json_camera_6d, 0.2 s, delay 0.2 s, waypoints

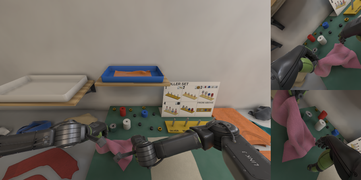R 1 337 521, 0 85 53, -21 -52 83, 74, tips 15 2 125, 21 92 125, 4 92 126, -12 92 121, -27 91 109. L -167 252 485, 0 84 54, -27 53 -81, 0, tips 15 -53 119, 22 -58 126, 4 -56 125, -12 -50 122, -28 -52 109. Base. Head 0 32. Camera 612, 0 -85 -52
{"right": {"position": [0.001, 0.337, 0.521], "rotation": [-0.977, 0.114, -0.180, -0.213, -0.519, 0.828], "gripper": 0.074, "thumb": [0.015, 0.002, 0.125], "index": [0.021, 0.092, 0.125], "middle": [0.004, 0.092, 0.126], "ring": [-0.012, 0.092, 0.121], "little": [-0.027, 0.091, 0.109]}, "left": {"position": [-0.167, 0.252, 0.485], "rotation": [0.962, 0.145, -0.231, -0.273, 0.525, -0.806], "gripper": 0.000, "thumb": [0.015, -0.053, 0.119], "index": [0.022, -0.058, 0.126], "middle": [0.004, -0.056, 0.125], "ring": [-0.012, -0.050, 0.122], "little": [-0.028, -0.052, 0.109]}, "base": [0.000, 0.000, 0.000], "head": [0.003, 0.550]}

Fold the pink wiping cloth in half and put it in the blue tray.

{"right": {"position": [-0.016, 0.338, 0.520], "rotation": [-0.991, 0.074, -0.113, -0.135, -0.584, 0.801], "gripper": 0.075, "thumb": [0.015, 0.002, 0.124], "index": [0.021, 0.092, 0.125], "middle": [0.004, 0.092, 0.126], "ring": [-0.012, 0.093, 0.121], "little": [-0.028, 0.094, 0.107]}, "left": {"position": [-0.167, 0.252, 0.485], "rotation": [0.962, 0.145, -0.231, -0.273, 0.525, -0.806], "gripper": 0.000, "thumb": [0.021, -0.079, 0.101], "index": [0.019, -0.033, 0.114], "middle": [0.004, -0.044, 0.119], "ring": [-0.012, -0.050, 0.122], "little": [-0.028, -0.052, 0.109]}, "base": [0.000, 0.000, 0.000], "head": [0.006, 0.551]}
